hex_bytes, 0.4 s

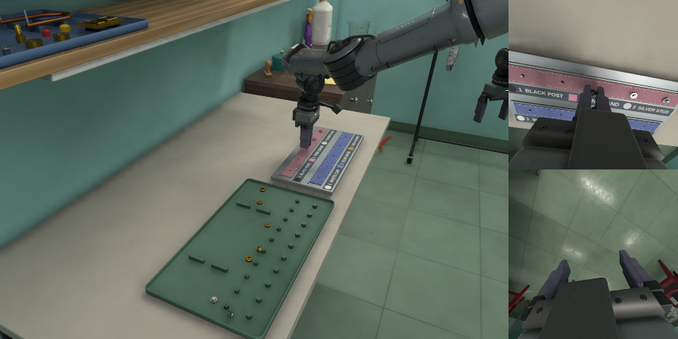R 841 551 1254, 0 100 0, 97 0 23, 94. L 166 577 1112, 0 100 1, 44 0 90, 12. Base. Camera 627, 0 52 85, 100 1 0

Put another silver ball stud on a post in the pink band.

80080080080080080000080D89C826800800800EC7800800800
